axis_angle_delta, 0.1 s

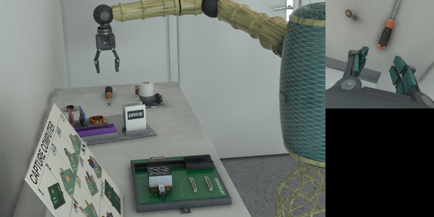R 754 -661 108, 0 -1 -100, 100 3 -1, 68. Camera 766 1522 626, -11 -94 -31, -99 12 -3

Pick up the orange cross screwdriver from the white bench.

position: 0.0 0.6 -1.5; rotation: 0.05 0.02 -1.00 1.0; gripper: 4.8
